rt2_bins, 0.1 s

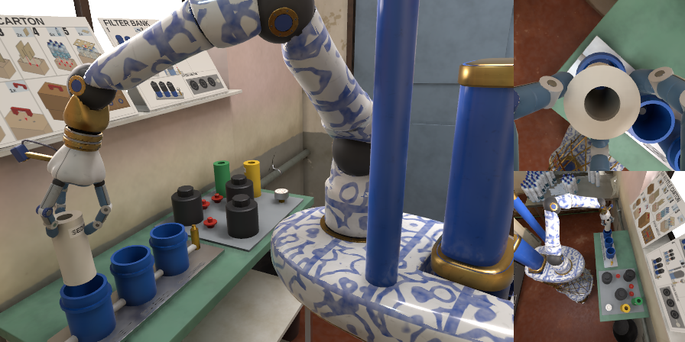R 395 456 249, 21 27 -94, 42 -89 -16, 52, tips 0 -32 146, 31 18 146, -30 18 146. Base. Camera -276 679 541, 64 -70 -32, -75 -66 -5

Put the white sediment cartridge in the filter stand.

0 128 127 124 129 127 128 188 128 128 128 128 128 128 128 128 128 128 128 128
